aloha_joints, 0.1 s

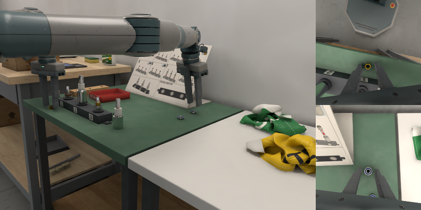R joints 92 26 -93 51 86 -79 -148, 846 -288 49, 20 -3 -98, -11 -99 0, 40. L joints 98 28 -102 135 89 -79 130, 408 86 22, 0 0 -100, -42 91 0, 39. Torso joints 583. Base. Camera 47 -940 323, 65 71 -28, 74 -67 4
[1.716, 0.491, -1.788, 2.348, 1.550, -1.376, 2.274, 0.31, 1.604, 0.450, -1.628, 0.894, 1.506, -1.377, -2.577, 0.31, 0.583, 0.000, 0.000, 0.000]

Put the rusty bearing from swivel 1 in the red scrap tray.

[1.767, 0.461, -1.744, 2.307, 1.638, -1.392, 2.315, 0.31, 1.602, 0.450, -1.628, 0.894, 1.506, -1.375, -2.578, 0.31, 0.584, 0.000, 0.000, 0.000]
